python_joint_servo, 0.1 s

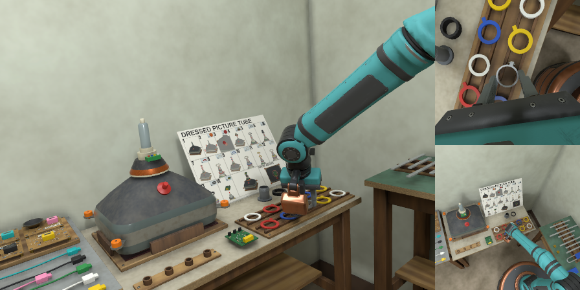R joints -15 -7 134 -32 48 -93, 542 41 35, 26 -33 -91, -78 -62 0, 45. Camera -206 680 433, 88 -43 -20, -45 -89 -10
arm.servo_j([-0.267, -0.128, 2.338, -0.556, 0.831, -1.616])
arm.gripper.move(0.045)

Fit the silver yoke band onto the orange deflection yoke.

arm.servo_j([-0.320, -0.127, 2.264, -0.526, 0.916, -1.615])
arm.gripper.move(0.037)
